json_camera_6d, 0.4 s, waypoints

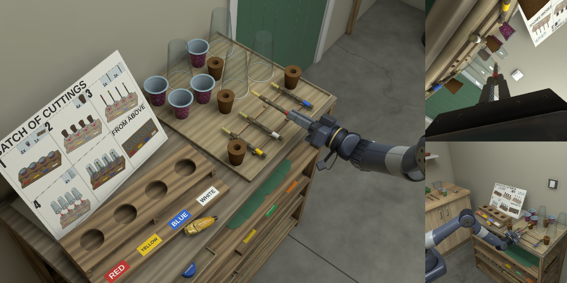R 222 -73 1364, -77 -49 40, -56 25 -79, 12. Base. Camera 1139, 1 -61 -79
{"arm": {"position": [0.222, -0.073, 1.364], "rotation": [-0.285, 0.835, 0.470, -0.565, 0.250, -0.786], "gripper": 0.012}, "base": [0.000, 0.000, 0.000]}

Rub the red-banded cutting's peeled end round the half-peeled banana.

{"arm": {"position": [0.241, -0.081, 1.433], "rotation": [0.019, 0.647, 0.762, -0.645, 0.591, -0.485], "gripper": 0.000}, "base": [0.000, 0.000, 0.000]}
